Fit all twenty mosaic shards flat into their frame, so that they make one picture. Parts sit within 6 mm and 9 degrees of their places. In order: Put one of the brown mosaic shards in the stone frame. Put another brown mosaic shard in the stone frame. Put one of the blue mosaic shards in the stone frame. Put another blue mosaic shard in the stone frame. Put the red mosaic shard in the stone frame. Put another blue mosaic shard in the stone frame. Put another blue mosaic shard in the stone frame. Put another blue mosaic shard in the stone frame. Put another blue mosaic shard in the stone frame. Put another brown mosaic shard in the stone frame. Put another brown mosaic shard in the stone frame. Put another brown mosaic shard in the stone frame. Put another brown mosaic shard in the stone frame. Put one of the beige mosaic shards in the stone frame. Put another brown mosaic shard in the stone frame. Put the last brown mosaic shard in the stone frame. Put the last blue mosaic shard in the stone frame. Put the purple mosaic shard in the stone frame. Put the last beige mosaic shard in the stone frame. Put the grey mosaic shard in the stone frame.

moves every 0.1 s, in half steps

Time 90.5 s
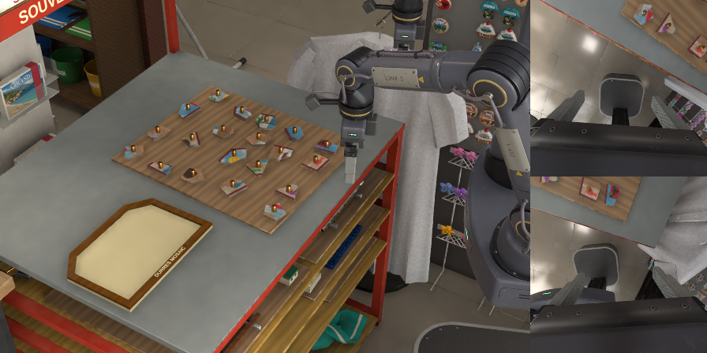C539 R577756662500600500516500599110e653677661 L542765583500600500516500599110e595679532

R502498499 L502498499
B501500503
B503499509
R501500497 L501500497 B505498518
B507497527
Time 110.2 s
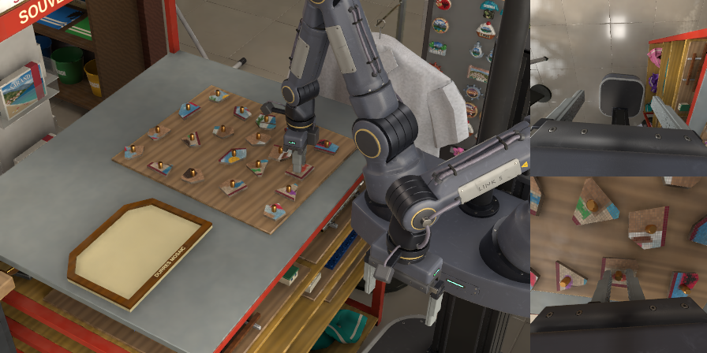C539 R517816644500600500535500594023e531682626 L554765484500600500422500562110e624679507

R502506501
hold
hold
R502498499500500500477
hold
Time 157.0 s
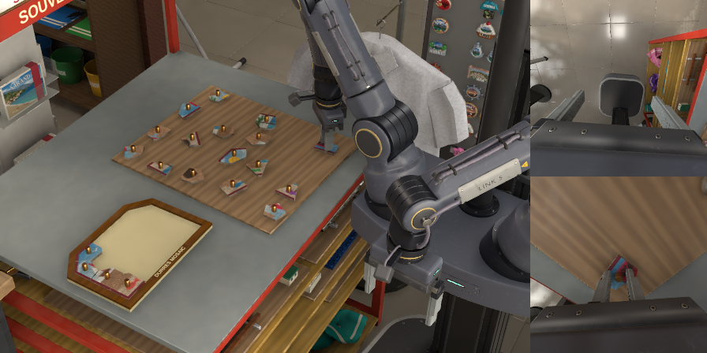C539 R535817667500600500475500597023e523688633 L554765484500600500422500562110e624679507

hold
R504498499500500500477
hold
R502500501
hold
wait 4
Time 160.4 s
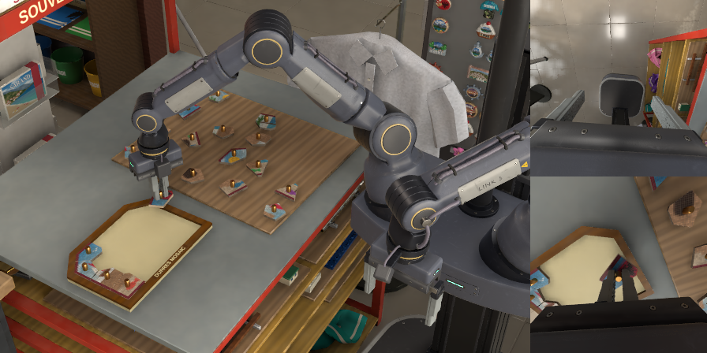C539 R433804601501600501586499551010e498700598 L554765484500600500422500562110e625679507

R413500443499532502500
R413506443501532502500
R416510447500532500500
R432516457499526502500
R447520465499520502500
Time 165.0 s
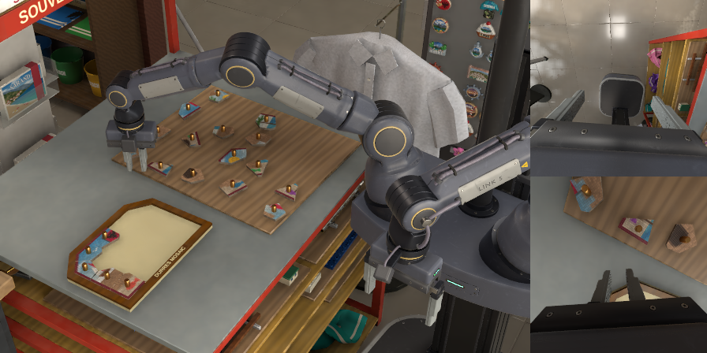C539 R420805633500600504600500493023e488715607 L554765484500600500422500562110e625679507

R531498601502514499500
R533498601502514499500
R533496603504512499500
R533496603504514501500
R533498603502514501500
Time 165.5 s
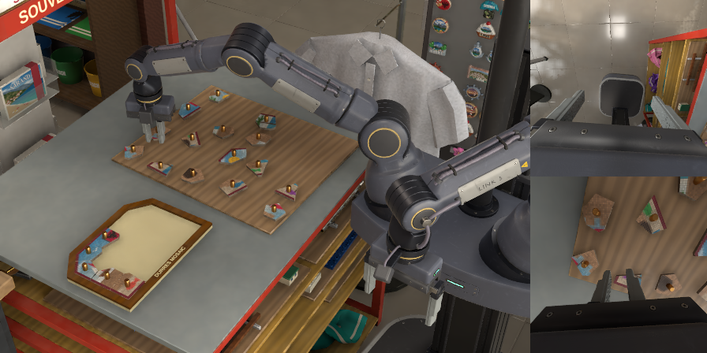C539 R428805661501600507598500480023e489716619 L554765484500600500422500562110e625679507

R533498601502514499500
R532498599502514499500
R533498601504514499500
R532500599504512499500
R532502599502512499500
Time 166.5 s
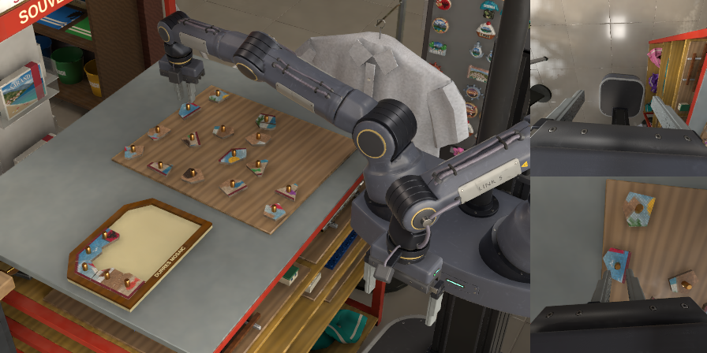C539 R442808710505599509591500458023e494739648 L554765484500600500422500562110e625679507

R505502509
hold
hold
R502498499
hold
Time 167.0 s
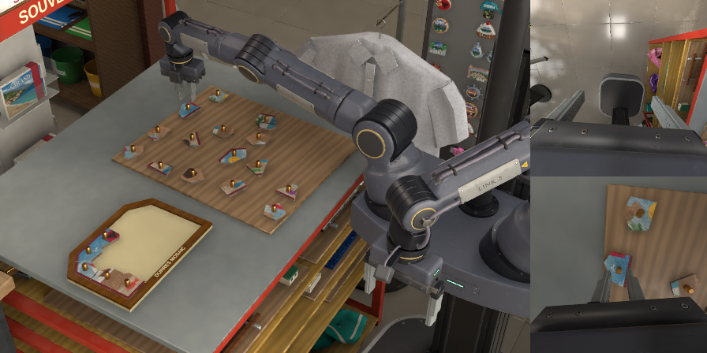C539 R443809711505599510591500458023e494740650 L554765484500600500422500562110e625679507

hold
R504508501
R504520501
R502526499
R502524499
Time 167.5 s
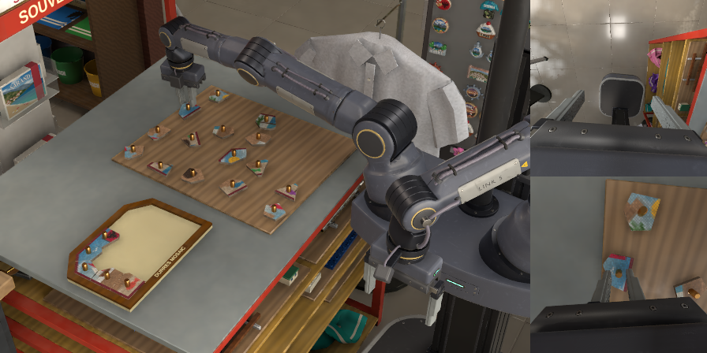C539 R443814711505599510591500458023e494742650 L554765484500600500422500562110e625679507

R504518499
R504512499
R502506499
hold
hold
R502498501500500500477
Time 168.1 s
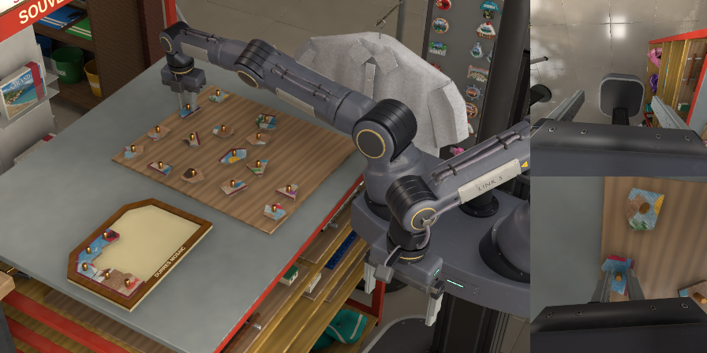C539 R443816711505599510591500458023e494744650 L554765484500600500422500562110e625679507

hold
R504498499
hold
hold
hold
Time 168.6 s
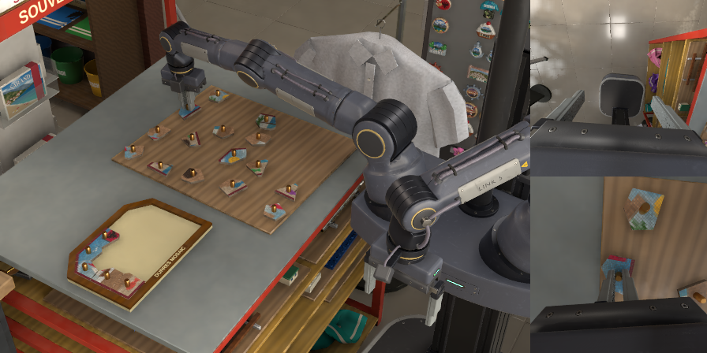C539 R443816711505599510591500458010e494744650 L554765484500600500422500562110e625679507

hold
hold
R502480501
R501460498
R500444485501490502500
R496442472500478500500
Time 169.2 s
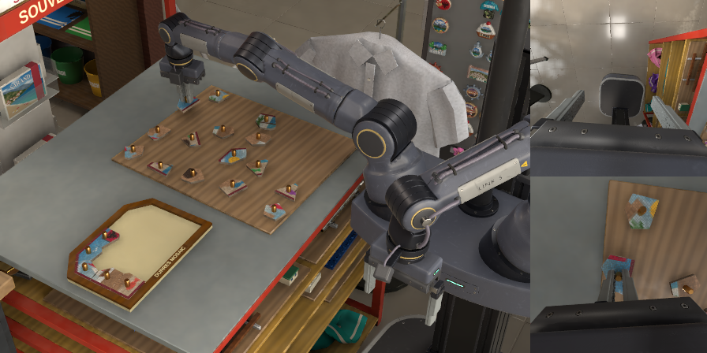C539 R442808709504599510593500463010e494738648 L554765484500600500422500562110e625679507

R494456462500470500500
R492476457500464500500
R489488455500462500500
R489492453500462500500
R491496455499464498500
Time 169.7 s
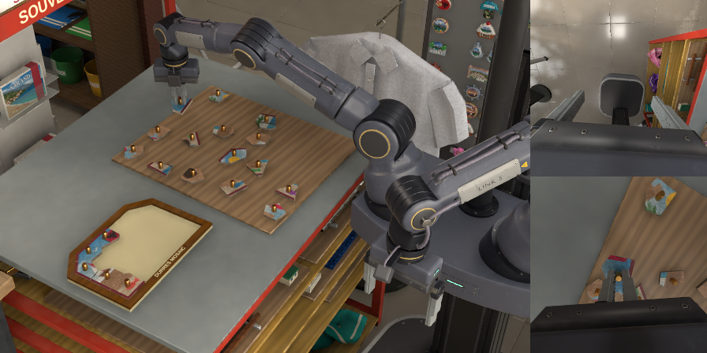C539 R439803697500599511600500496010e493724639 L554765484500600500422500562110e625679507

R489496455500462500500
R489498455500462500500
R491496455500464500500
R489496453498462501500
R489498453500462500500
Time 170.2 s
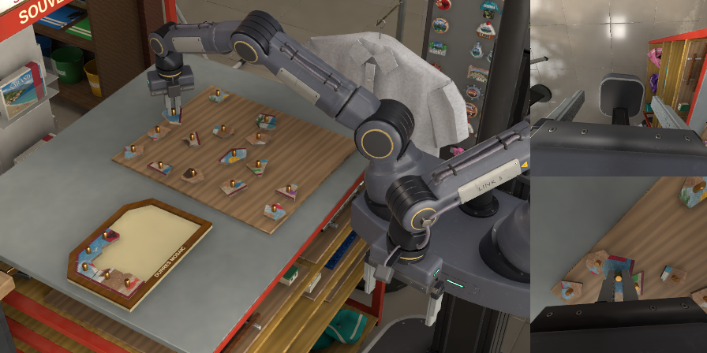C539 R435803685497599510595500532010e494717632 L554765484500600500422500562110e625679507

R492498457500464500500
R491498455500464500500
R489496453500462500500
R489498453500462500500
R491498455500462500500
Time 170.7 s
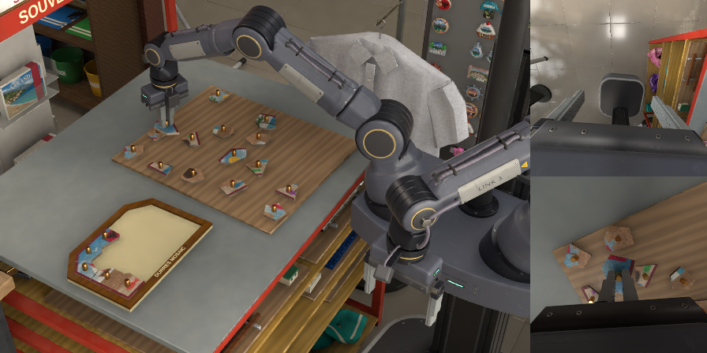C539 R432803672493599509577500564010e495711628 L554765484500600500422500562110e625679507

R491498455500464500500
R491498455500462500500
R489496455498462501500
R489496455500462500500
R491498455500464500500
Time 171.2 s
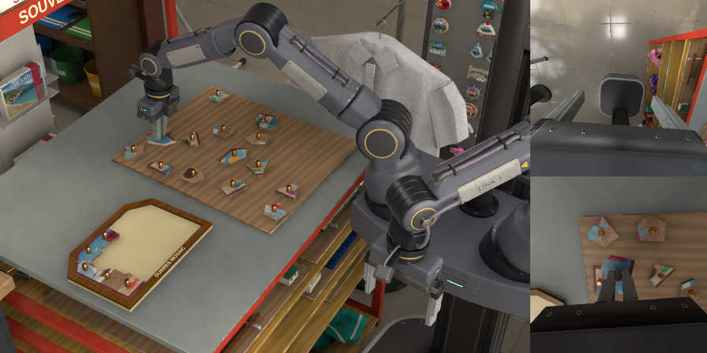C539 R429803659491599506550500587010e496708625 L554765484500600500422500562110e625679507

R490498451500462500500
R491498453500462500500
R491498455500464500500
R491496455500464500500
R491496455500462500500
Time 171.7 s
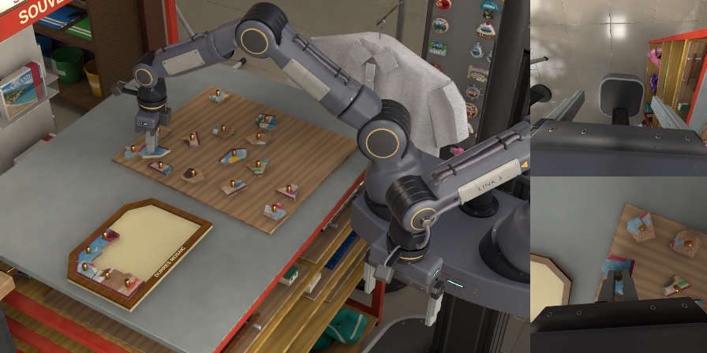C539 R425803646490599502515499599010e496707622 L554765484500600500422500562110e625679507

R491498455500462500500
R491498455498464501500
R491498453498464501500
R491498455500464500500
R491498455500462500500
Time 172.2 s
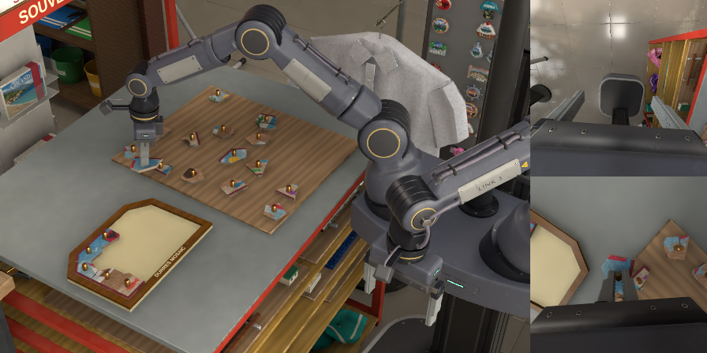C539 R422803633490599498480500598010e496707620 L554765484500600500422500562110e625679507

R491498455500462500500
R491496453500462500500
R491496453500462500500
R491498455501464502500
R493500454501464502500
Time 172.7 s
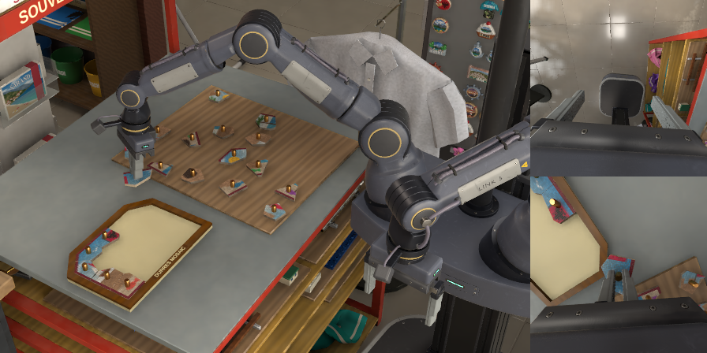C539 R419803620491599495446500584010e494708618 L554765484500600500422500562110e625679507

R493498454500464500500
R491500455500462500500
R491500455500462500500
R491502455500462500500
R491504455500464500500
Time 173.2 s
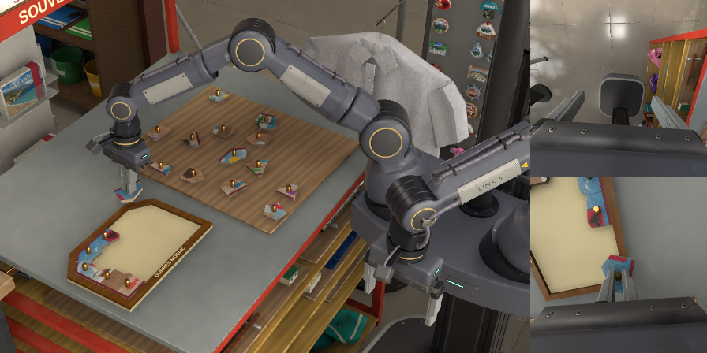C539 R416804608494599492420500560010e491711615 L554765484500600500422500562110e625679507

R493508454500462500500
R491510455500462500500
R492514458498466501500
R494516462498470501500
R497512474501480502500
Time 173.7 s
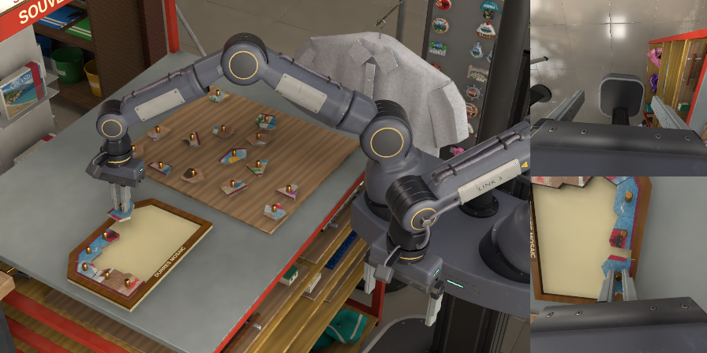C539 R414808597497599490405500532010e487717612 L554765484500600500422500562110e625679507

R500506485501488502500
R503502495
hold
hold
hold
R502508499
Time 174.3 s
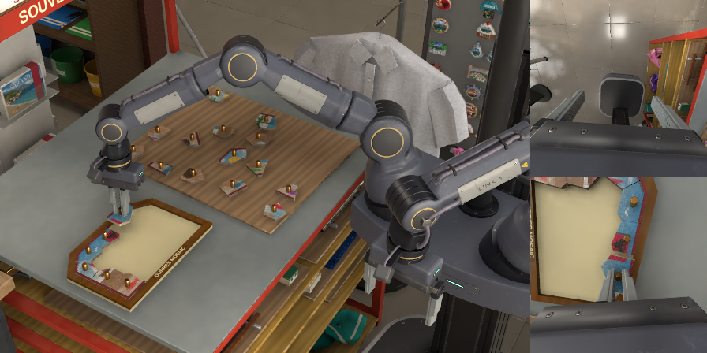C539 R413809595497599490404500528010e486718611 L554765484500600500422500562110e625679507

R501518498
R502524499
R502522499
R500516500500498500500
R498508501
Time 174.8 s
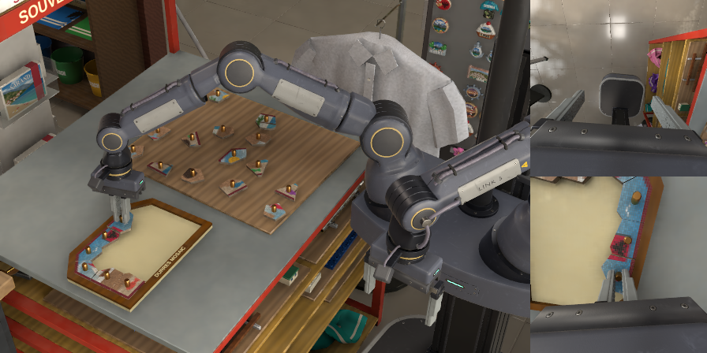C539 R413815595497599490404500528010e485722611 L554765484500600500422500562110e625679507

R500504500500500500500
R502504499500500500512
hold
hold
hold
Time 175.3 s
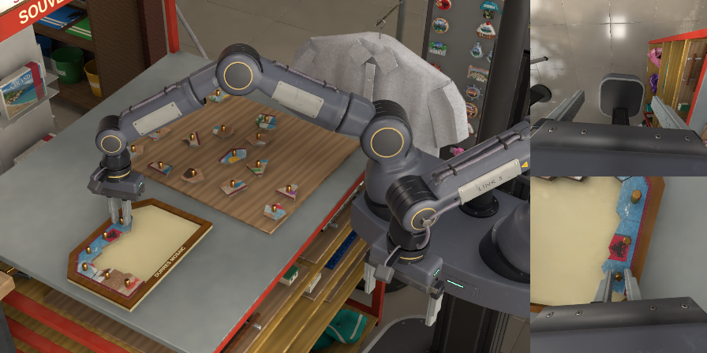C539 R413816595497599490404500527022e484723610 L554765484500600500422500562110e625679507

hold
hold
R502478501
R505460503500502500500
R521448517500512500500
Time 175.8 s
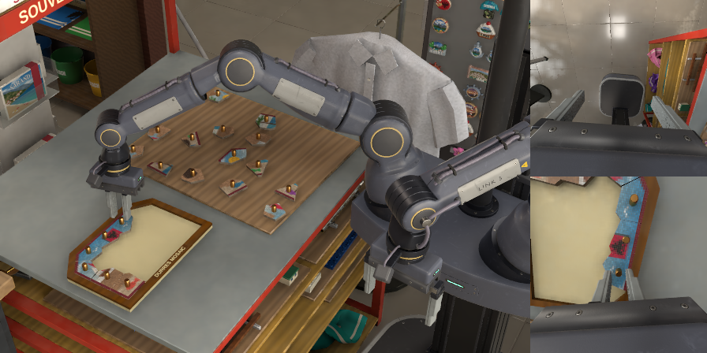C539 R413811595497599490404500529022e485721611 L554765484500600500422500562110e625679507

R539450537502524499500
R552466552502532499500
R558482558502534499500
R561492562504536499500
R561496560503538497500
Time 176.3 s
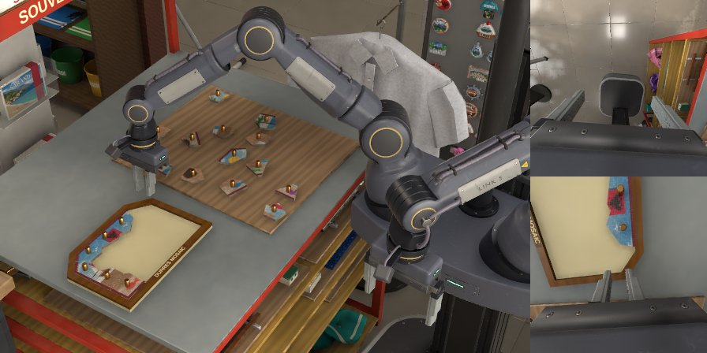C539 R428805610495600494418499557022e496705616 L554765484500600500422500562110e625679507

R562498559501538498500
R563498561501538498500
R562498559501536498500
R561498560501536498500
R561498560501536498500
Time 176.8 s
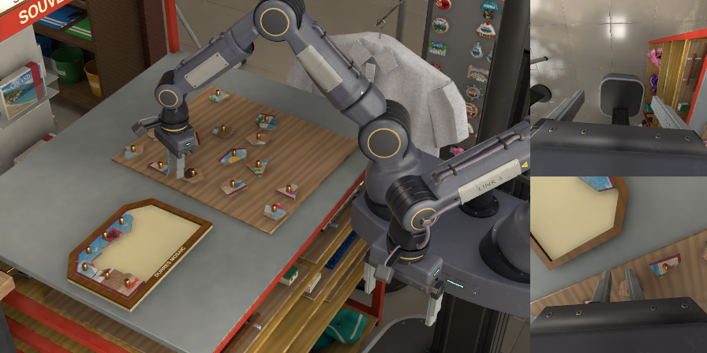C539 R444805627495600497444500583022e505696620 L554765484500600500422500562110e625679507

R562498559501538498500
R563496561501538498500
R563498561501538498500
R562500559501536496500
R563500561501536496500
